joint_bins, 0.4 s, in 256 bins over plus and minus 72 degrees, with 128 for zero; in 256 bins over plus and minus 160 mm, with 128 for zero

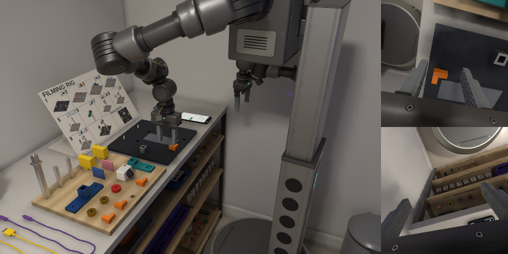R joints -27 6 -12 132 -1 -104 14, 226 -223 97, 0 0 -100, 0 100 0, 110. L joints 69 29 -116 110 -62 -30 84, 363 205 83, 0 1 -100, 99 10 0, 52. Torso joints 945. Base. Camera -258 1043 703, 46 -75 -48, -86 -51 -2

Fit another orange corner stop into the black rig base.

128 128 129 128 129 128 127 255 130 155 125 133 136 132 103 121 128 128 128 128
